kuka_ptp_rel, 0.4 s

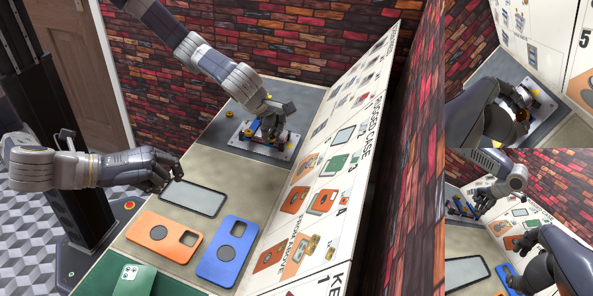R joints 55 -6 -33 117 57 -77 -61, 437 -141 142, 39 35 -85, 63 56 53, 37, tips 15 20 125, 24 73 125, 6 73 125, -10 40 66, -21 39 59. L joints 8 48 -52 65 1 -111 106, 560 170 68, 0 0 -100, -23 -97 0, 18, tips 16 -29 124, 23 -62 125, 6 -62 124, -10 -40 61, -21 -40 55. Torso joints 608. Base. Camera 755 -508 635, -34 67 -66, 91 42 -3

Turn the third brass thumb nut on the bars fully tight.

R: PTP_REL {A1 0.02, A2 0.03, A3 0.02, A4 -0.24, A5 0.08, A6 0.07, A7 -0.16}
R: GRIP(37.1)
L: PTP_REL {A1 22.19, A2 -6.73, A3 -14.08, A4 20.01, A5 4.39, A6 23.95, A7 -39.89}
L: GRIP(2.2)
L: SET_thumb({thumb_x -0.3, thumb_y -5.6, thumb_z -2.7})
L: SET_index({index_x 0.1, index_y 3.3, index_z -0.7})
L: SET_ring({ring_x 0.2, ring_y -0.4, ring_z -3.9})
L: SET_little({little_x -0.4, little_y 0.0, little_z -2.3})
